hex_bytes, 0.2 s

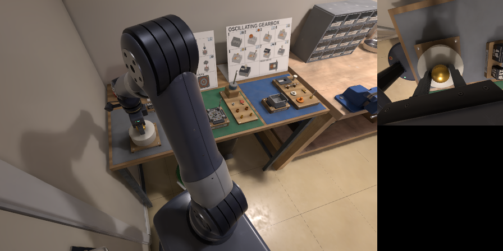R -206 592 439, 1 100 0, -39 0 92, 44. Base. Camera 677, 0 80 60, 100 0 0

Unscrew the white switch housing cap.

80A8087FF804801CFF997800800800
